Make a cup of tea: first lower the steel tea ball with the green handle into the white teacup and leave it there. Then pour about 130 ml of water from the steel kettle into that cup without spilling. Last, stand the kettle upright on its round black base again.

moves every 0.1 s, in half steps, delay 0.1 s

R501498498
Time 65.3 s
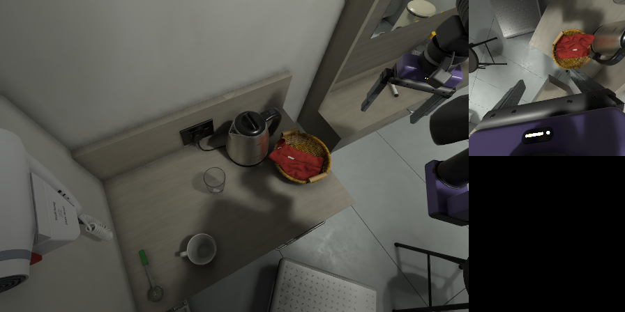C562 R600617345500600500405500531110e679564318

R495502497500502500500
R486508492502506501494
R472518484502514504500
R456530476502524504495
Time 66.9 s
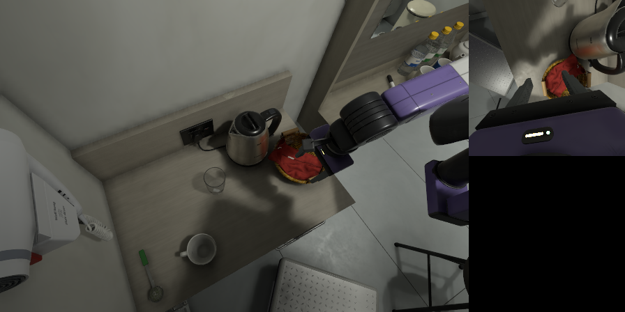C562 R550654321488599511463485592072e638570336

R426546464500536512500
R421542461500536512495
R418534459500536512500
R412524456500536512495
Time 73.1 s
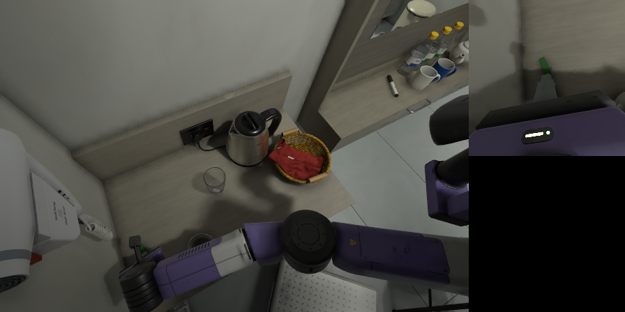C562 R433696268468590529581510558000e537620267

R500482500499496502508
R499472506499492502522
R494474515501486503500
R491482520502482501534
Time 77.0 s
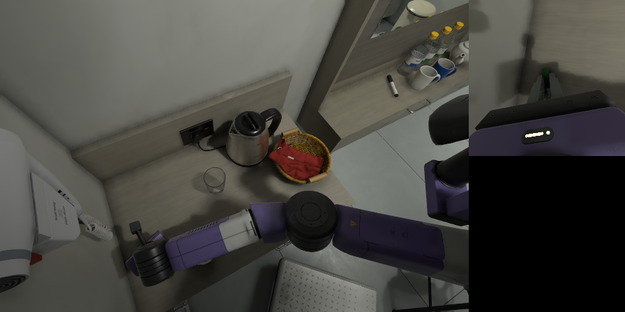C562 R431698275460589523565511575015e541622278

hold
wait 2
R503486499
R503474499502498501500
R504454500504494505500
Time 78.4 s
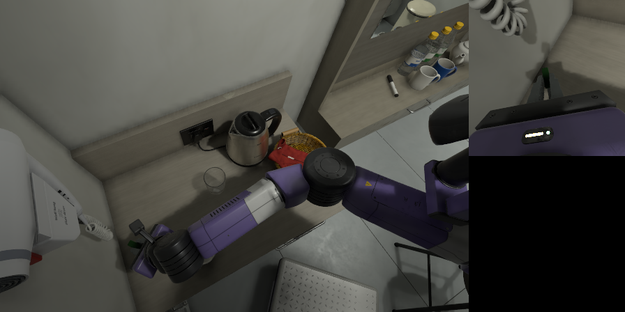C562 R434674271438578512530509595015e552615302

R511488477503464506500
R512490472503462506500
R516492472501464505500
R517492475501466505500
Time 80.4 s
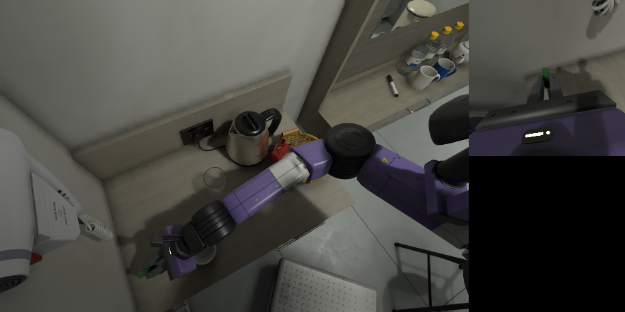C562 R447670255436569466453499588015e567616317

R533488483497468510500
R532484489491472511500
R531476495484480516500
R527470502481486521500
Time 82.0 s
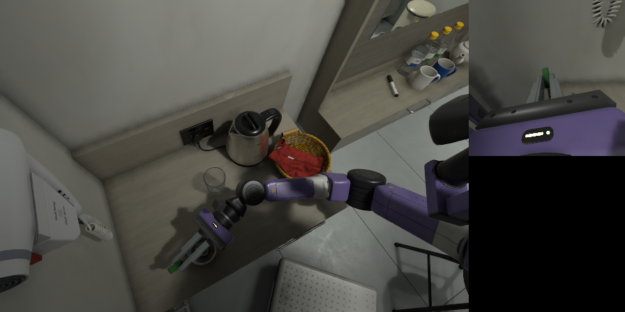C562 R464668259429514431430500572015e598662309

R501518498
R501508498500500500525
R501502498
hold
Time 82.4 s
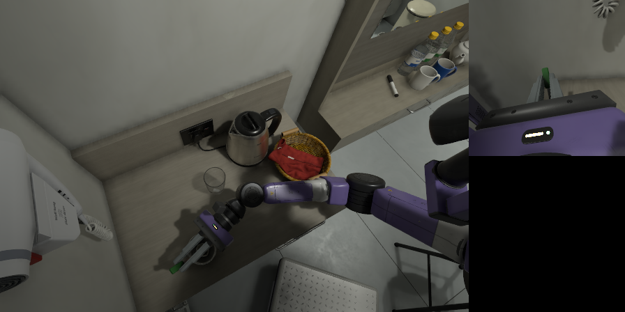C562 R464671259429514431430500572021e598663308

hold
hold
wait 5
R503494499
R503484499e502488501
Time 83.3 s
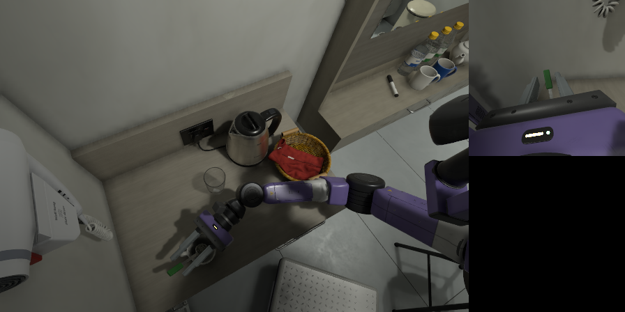C562 R464671259429515431430500572040e598663308

R501470498e500472500
R501458498e500460500
R501450498e501456503
R503446499e500454504
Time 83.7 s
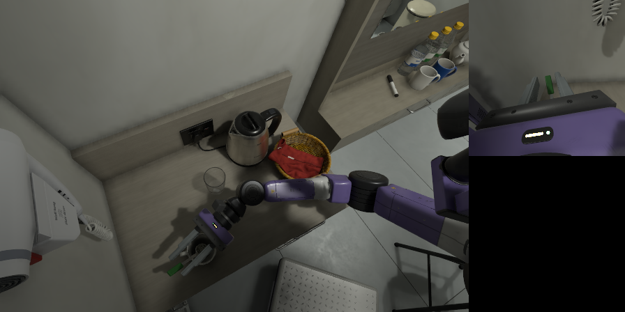C562 R464665259429515431430500572040e598656308

R503448499e501456503
R501454498e500458500
R501458498e500458500
R501458498e500458500
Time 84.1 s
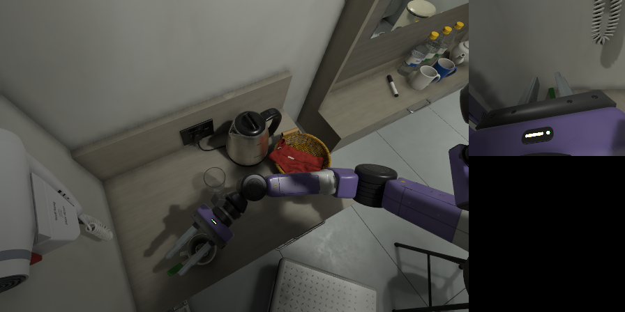C562 R464654259429515431430500572040e598646309

R502456501e500460500
R503458499e501462498
R503456499e500460500
R501458498e500460500
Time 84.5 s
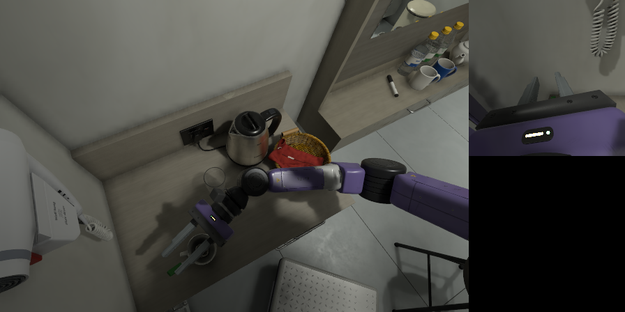C562 R464646259429515431430500572040e598637309

R501458498e500460500
R501462498e501462498
R503470499e501466494
R501484498e501480494
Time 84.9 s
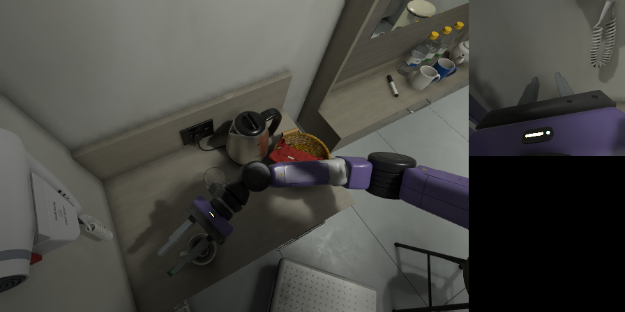C562 R464637259429515431430500572040e598629308

Re501494498
hold
hold
hold
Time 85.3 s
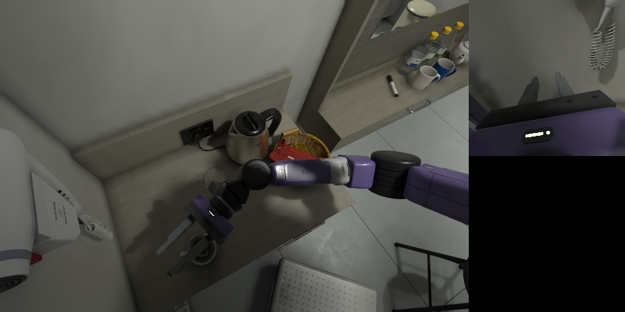C562 R464637259429515431430500572040e598628308

R510500506503504499500
R518506517503510499504
R529514533502520501500
R541524545503526502500
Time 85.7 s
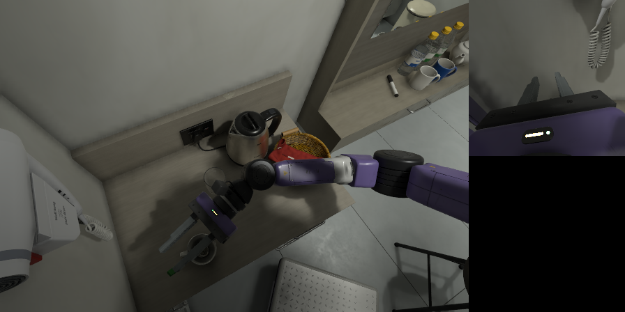C562 R467638262425516435434500576042e605630309

R550528557503532502500
R554530562502536504500
R556528563499536509500
R557526561498534511496
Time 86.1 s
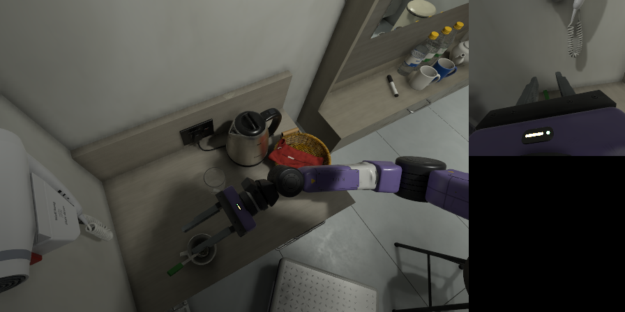C562 R477645275411514456455497589044e626638304

R555526560497532512500
R555526560495530516500
R553526559494528518500e554550392
R552524558493528519500e540538401
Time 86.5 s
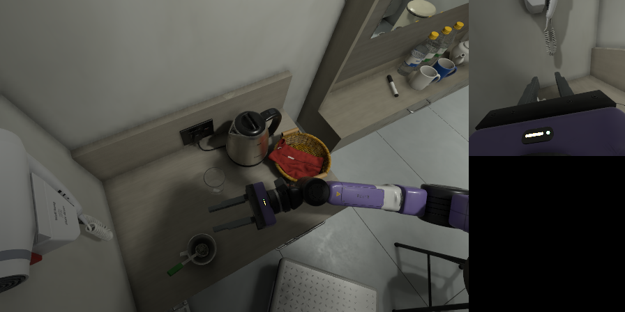C562 R490651288402503479479496598040e641649284

R553524559493526519500e532528410
R557520561494524518500e527520423
R564512565495524509500e539504458
R570506571494522499500e556488496
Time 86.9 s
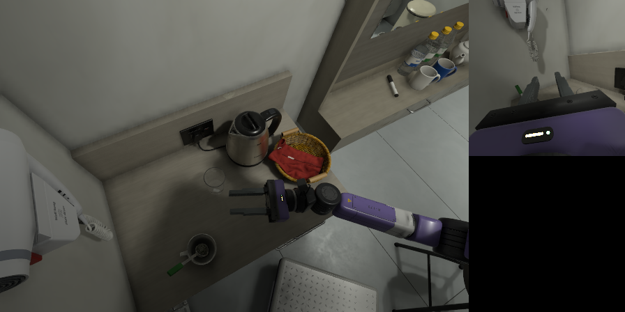C562 R502656302401490499499499600040e649653268

R575500574494520487500
R575494577492520479500
R577488578493522477500
R577484578494524478500
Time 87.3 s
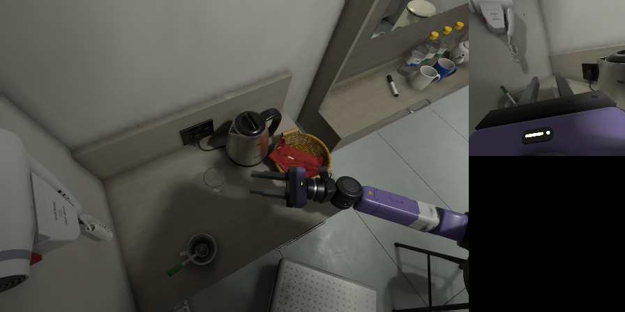C562 R518656318401501515515504599040e667641283

R577484578494526478500
R579486579495526481500
R579486579497526482500
R579486579497528485500e542420539
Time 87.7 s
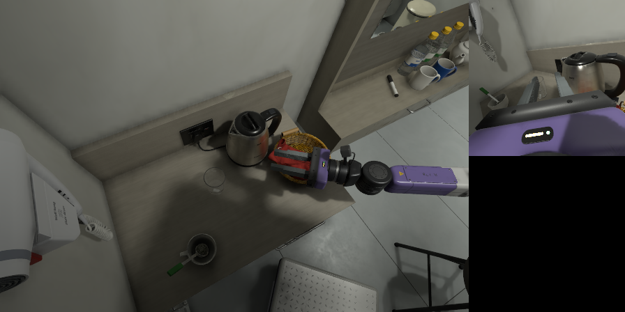C562 R535653335407517533534504594040e681618302

R575488577497530485500e534436525
R568490575498530487500e523446520
R548498568495532488500e502458529
R525510556493532489500
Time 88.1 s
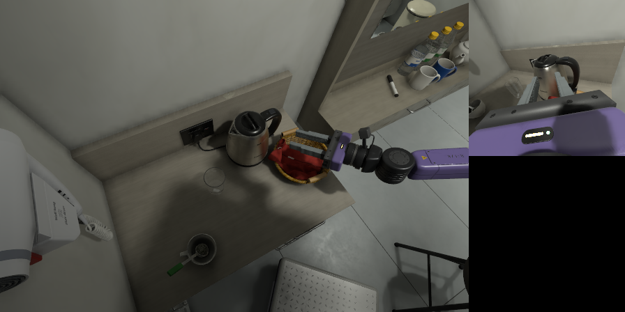C562 R550651352419527551554501584040e686606307

R503522546491532488500
R489528538491534488500
R481530535492536490500
R481530535492536493500
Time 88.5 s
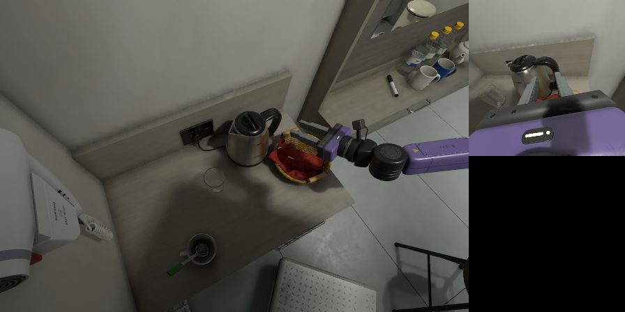C562 R551656362436538567573501569040e674608315

R481528535496532495500
R481526535499526495500
R484522530499518497500
R488514521498510499500
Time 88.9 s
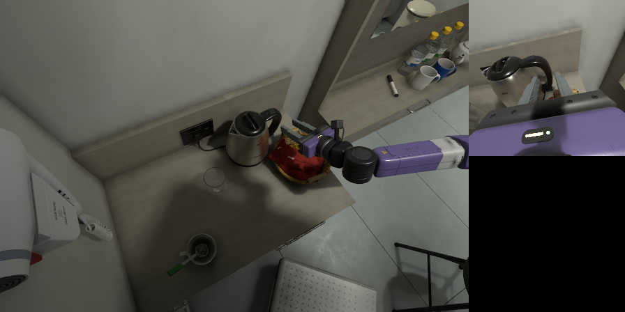C562 R547663370454542578586500551040e661616317

R494504510500504500500
hold
R500498500
hold
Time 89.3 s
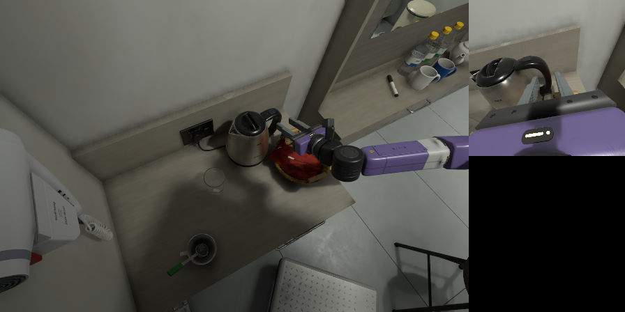C562 R545665372456543579587500549040e659617317

hold
hold
R498500503
R493504512
R486510524
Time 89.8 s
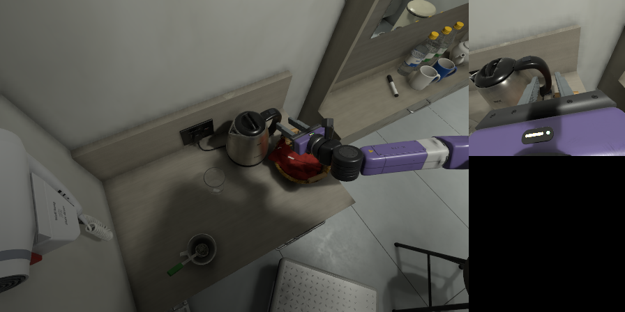C562 R545665374456542579587500549040e658617317

R481516533
R480518537
R480516534
R482514531
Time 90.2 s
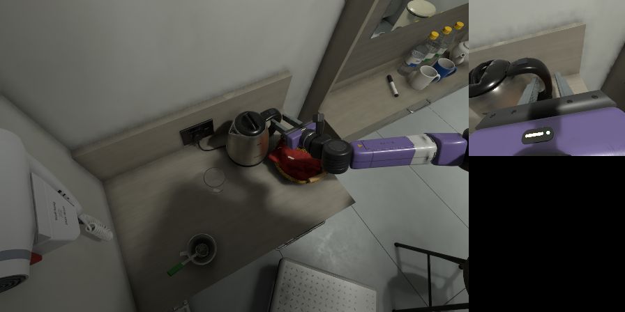C562 R540670382456542579587500549040e652618319

R486512524
R493506517
R497502510
hold
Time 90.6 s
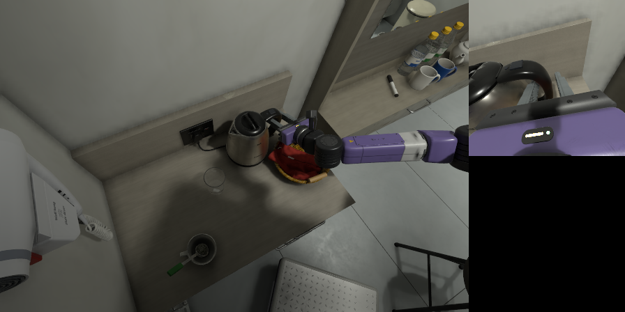C562 R538672386456542579587500549040e649618320

hold
R501496498500500500496
hold
hold
R501496498500500500464
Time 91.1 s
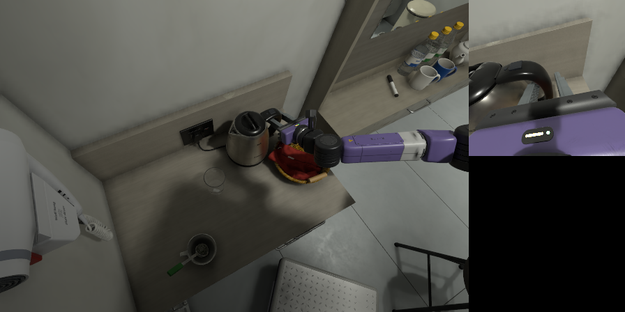C562 R538672386456543579587500549036e649618320

hold
hold
hold
R500496500
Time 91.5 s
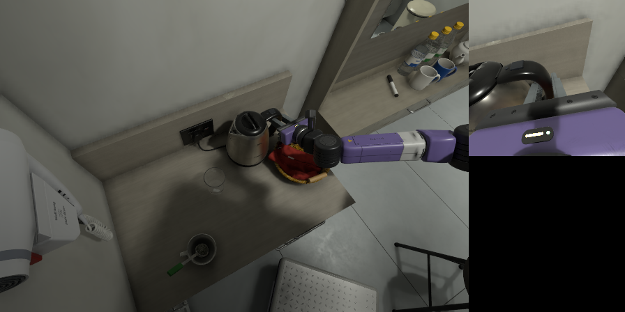C562 R538672386456543579587499548023e648618320

hold
hold
R501494498
R501490498497502505500
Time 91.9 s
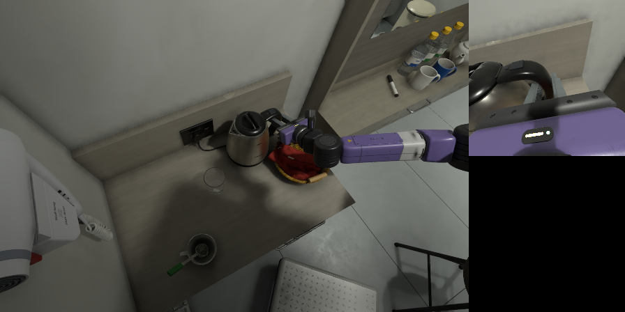C562 R538672386457543579587499549023e648618320

R501480498
R499466497498500508500
R499456497497500510500
R499454497
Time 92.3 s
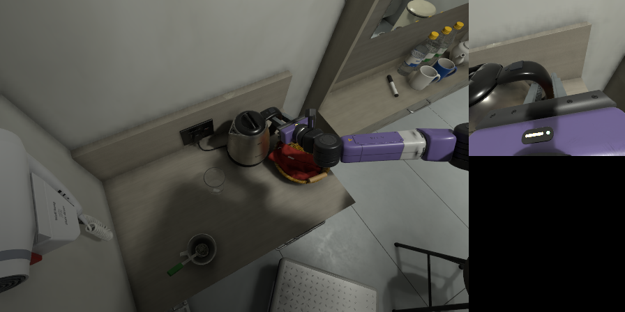C562 R538669386457542580588499548025e649616321

R499460497
R500464496494500510500
hold
R500486496
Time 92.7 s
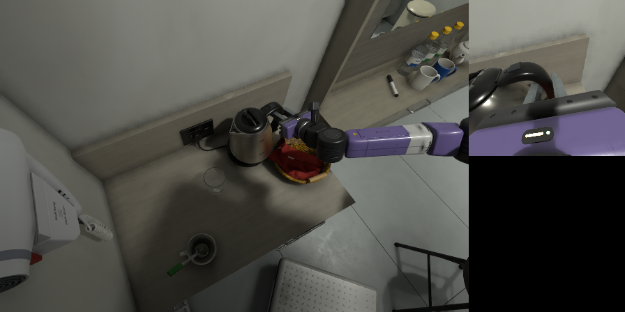C562 R538662386457542580588500548025e650613323

R500492496
R500492496494500510500
hold
hold
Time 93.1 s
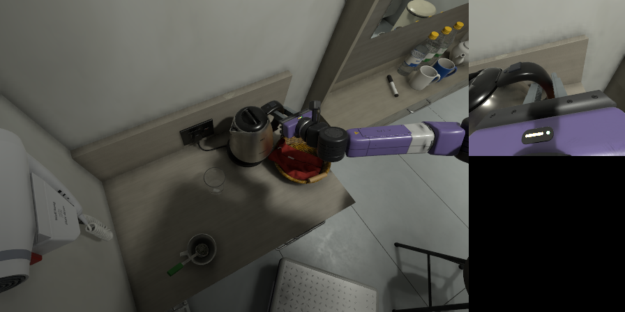C562 R538662386456542579588501548025e650613323

R501486494496500511500
R499476490
R498464483495500513500
R498452476496500514500
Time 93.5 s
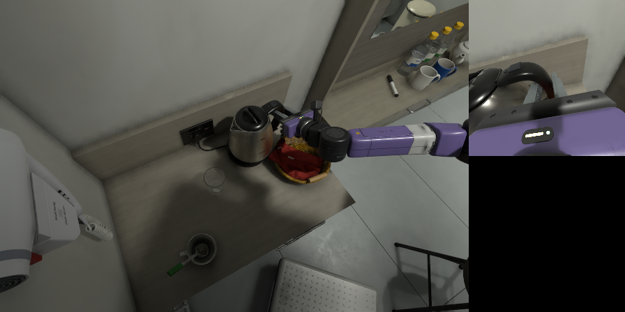C562 R538660385455541579588503548025e651613322

R495440469496498514500
R492430465497496512500
R489432463498492511500
R484440465497486510500
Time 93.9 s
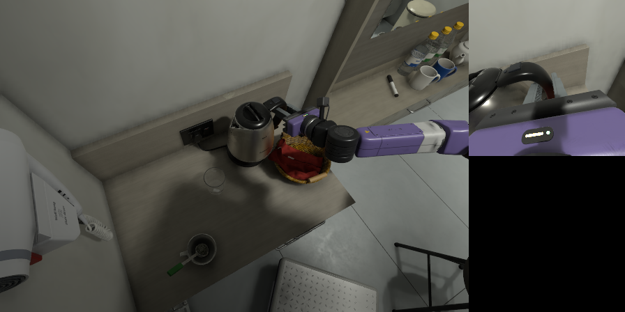C562 R536648379452539579587506550025e654610324

R477452468498480508500
R473462470499476506500
R469474470498474503500
R463482472498472503500
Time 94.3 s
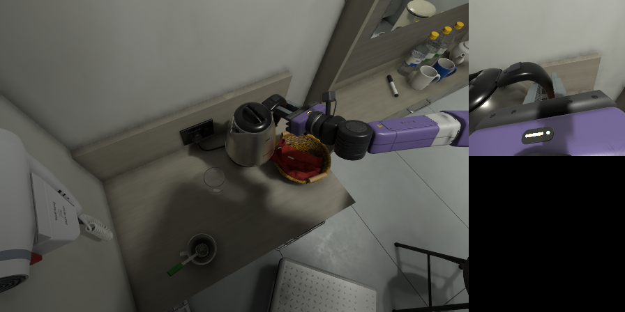C562 R531640373440537571578505563025e656603327

R460484469500470504500
R460484469499470502500
R457484466499472502500
R457484466498472503500e483466518
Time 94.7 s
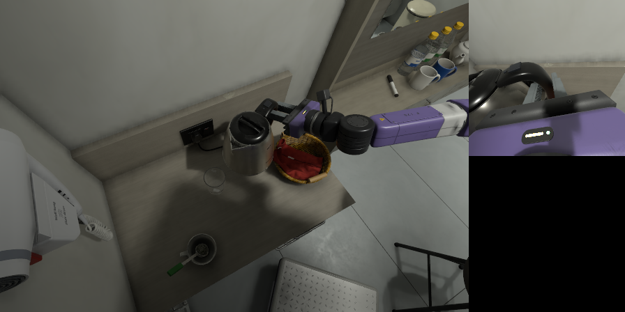C562 R522638367427537557562500579025e655596330

R455484462498470503500e480464518
R454482459499470502500e475464518
R453482458499472502500e472470516
R453482458499472502500e468470516
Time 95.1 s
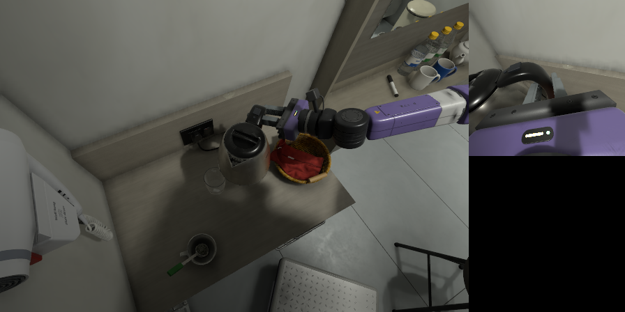C562 R511636359416535541543496590025e650588334

R449482456499470502500e463470515
R447482460499472502500e456468516
R443480462502472501500e447468515
R440480465502472501500e444470513
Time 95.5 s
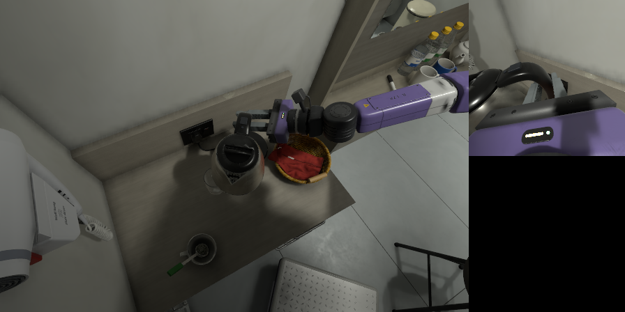C562 R499634351409534524522491597025e640582338

R439478466504474500500e440470511
R439478466504474500500e437470509
R438476464504474500500e436472506
R439476462503474502500e433478503
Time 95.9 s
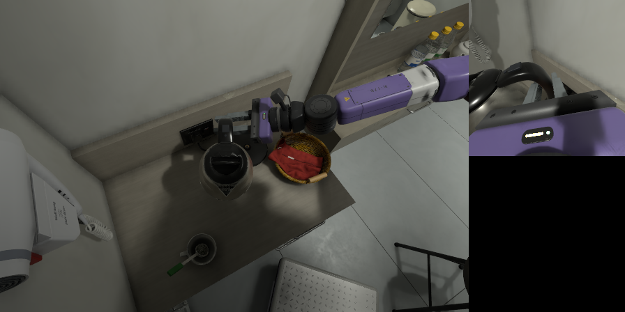C562 R485631344406533507501482598025e627576340

R438476459505474503500e436482499
R439480457506474501500e435480496
R436478451506472501500e458586480
R423474438509464501500e417494488
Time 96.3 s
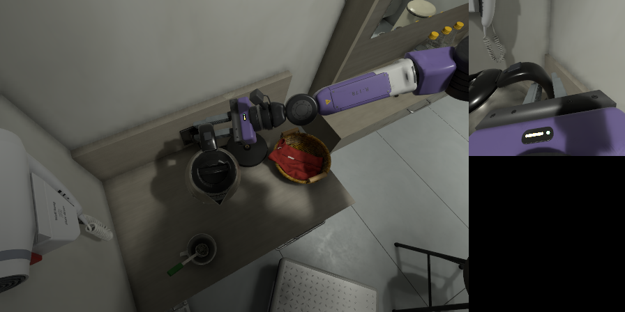C562 R473628336405531493485474595025e616581338

R435480448505472503500e407442492
R433474449511472509500e403426492
R415476439519468511500e385446483
R406472438525470517500e389472476
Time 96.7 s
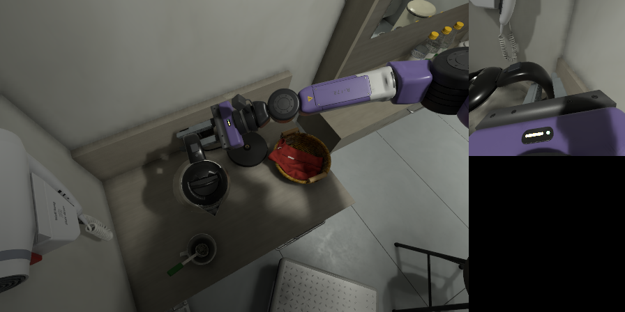C562 R464629327408533479468469590025e606579337

R416482437527474518500e410504472
R442496445521484515500e441532474
R470516459516490512500e471546478
R480524463516490512500e478550478
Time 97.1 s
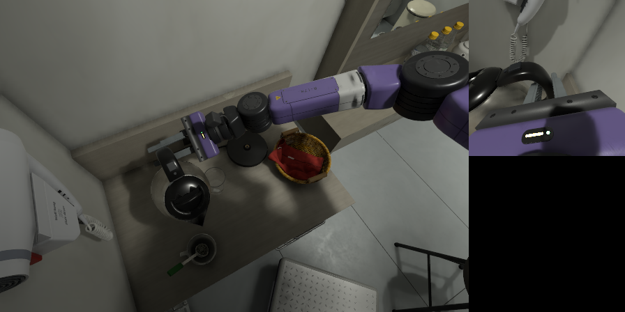C562 R449628316408526471461447575025e593586331

R481528461516490512500e477550475
R485528463515492511500e480550474
R489526468513492510500e485546475
R490524473509494508500e486540476
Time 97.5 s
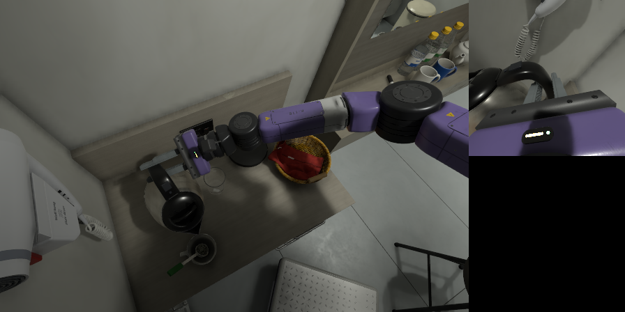C562 R445636308408521467462432563024e589598325

R493516480504496505500e490526482
R498506487502498501500e492510490
R501498494e497498498
Re496492502
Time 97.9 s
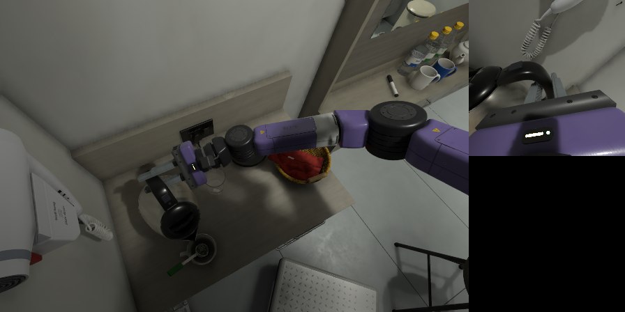C562 R443640305408519466464427558024e588603322

R502494497498500496500e496494502
R503492499498500496500e498494503
R503492499498500496500e501494503
Re499496502
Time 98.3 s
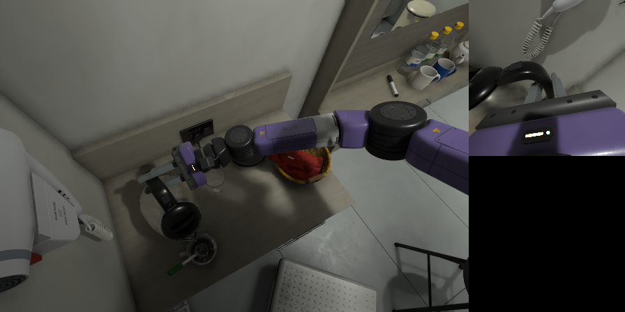C562 R443640305408520466462428558024e588603322

R503492499499500497500
hold
hold
R501492498
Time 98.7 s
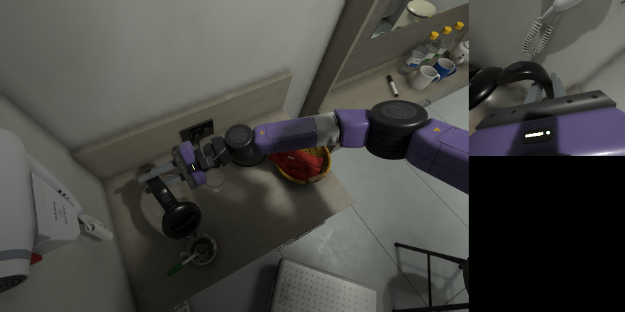C562 R443640305408521466462427557024e588603322

R501492498498500496500
hold
hold
hold
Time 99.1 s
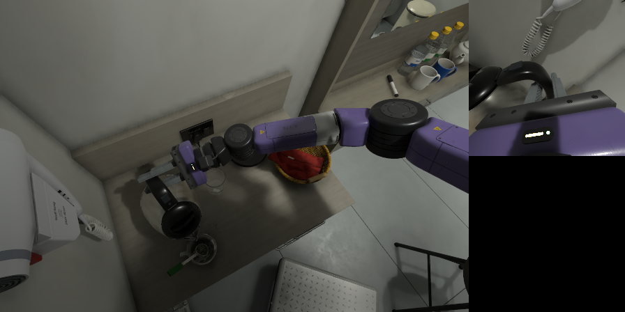C562 R443640305409522466461428557024e587602323

hold
hold
hold
hold
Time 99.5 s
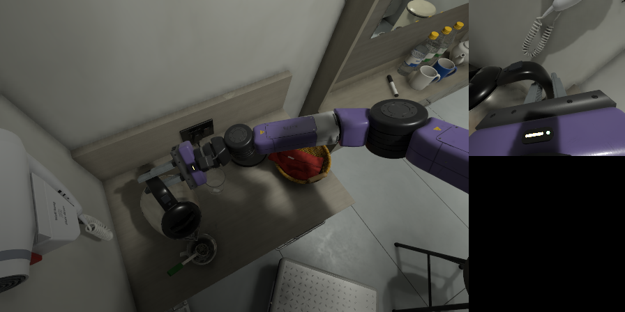C562 R443640305409522466461428557024e588602323

hold
hold
hold
hold
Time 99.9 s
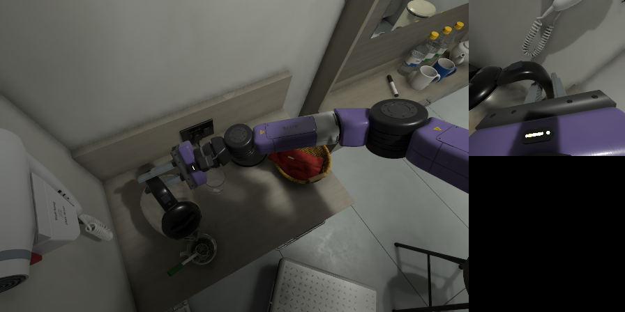C562 R443640305409522466461428557024e587602323

hold
hold
hold
hold
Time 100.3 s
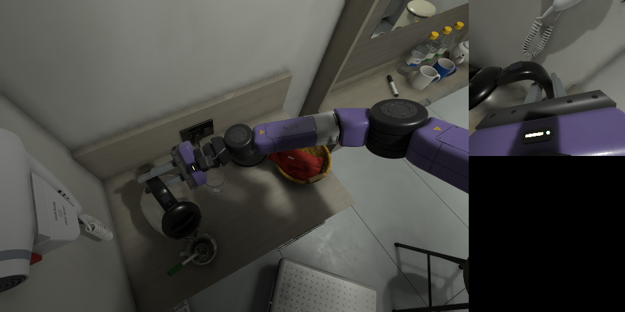C562 R443640305409522466461428557024e587602323

hold
hold
hold
hold
